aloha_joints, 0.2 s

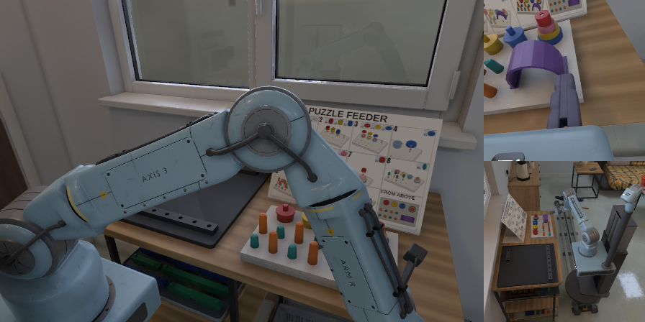R joints 67 60 -18 96 -50 -98 -121, 343 -530 68, 95 0 -32, 0 -100 -1, 0. Torso joints 493. Base. Camera -156 -474 532, 81 39 -44, 42 -91 -3
[1.171, 1.048, -0.319, 1.677, -0.871, -1.712, -2.114, 0.00, 0.493, 0.000, 0.000, 0.000]

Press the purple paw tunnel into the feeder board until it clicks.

[1.039, 0.925, -0.455, 1.762, -0.988, -1.589, -2.062, 0.00, 0.493, 0.000, 0.000, 0.000]
